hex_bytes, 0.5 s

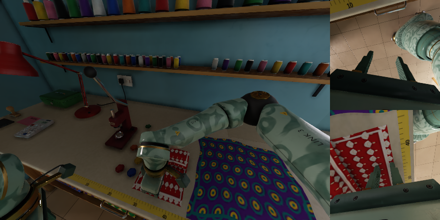R -25 430 183, 0 100 0, -30 0 -95, 26. L -277 393 68, 1 100 -7, 73 -6 -68, 59. Base. Head -12 32. Camera 592, 0 53 85, 100 0 0

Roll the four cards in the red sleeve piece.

7FE80283F800800800C3C80080080080080080075E800800800800800
